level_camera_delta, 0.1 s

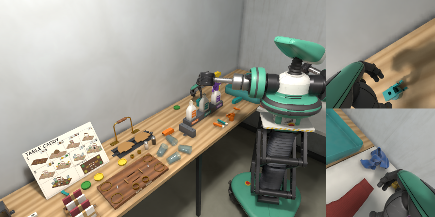R 1038 898 1694, 0 100 0, 54 0 84, 55, tips 14 11 124, 23 82 126, 6 82 125, -10 40 66, -21 39 60. L 232 1001 1801, 15 98 -12, 77 -19 -61, 55, tips 15 -12 124, 24 -82 125, 7 -82 125, -10 -40 66, -21 -39 60. Base. Camera 1100, -4 52 85, 100 7 0

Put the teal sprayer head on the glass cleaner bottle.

R500500500500500500501t500500500i500500500m500500500r500500500l500500500 L501504500500500500498t500497500i500502500m500502500r500500500l500500500 B500500500
